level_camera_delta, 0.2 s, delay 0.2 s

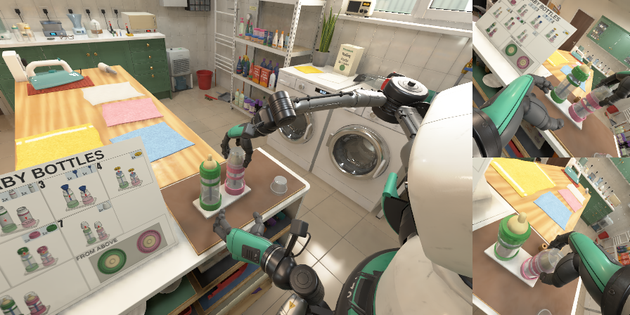R 25 410 527, -2 100 0, -77 -1 63, 51, tips 16 12 124, 24 78 125, 6 78 125, -10 43 56, -22 42 50. L 36 460 353, -5 34 94, 100 0 5, 70, tips 15 -5 125, 24 -90 126, 6 -90 126, -10 -41 66, -22 -39 60. Base. Camera 1420, 4 61 79, 100 -6 0

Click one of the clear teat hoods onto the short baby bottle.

R500506500500500500485t501524496i499487498m500489497r500499500l500500500 L500500500500500500499t500501500i500500500m500500500r500500500l500500500 B500500500
